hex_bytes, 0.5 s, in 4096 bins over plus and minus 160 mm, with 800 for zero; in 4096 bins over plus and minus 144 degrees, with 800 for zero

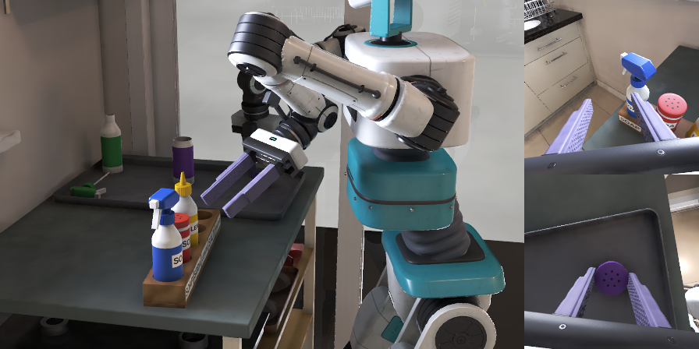R 1 664 2011, 9 99 14, 84 0 -55, 54. L -76 509 1380, -70 53 -48, -57 0 82, 65. Base. Camera 701, 0 31 95, 100 0 0

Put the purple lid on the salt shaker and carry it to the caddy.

6B53BC3D88577D1594AD48008008008008008007E7800800800
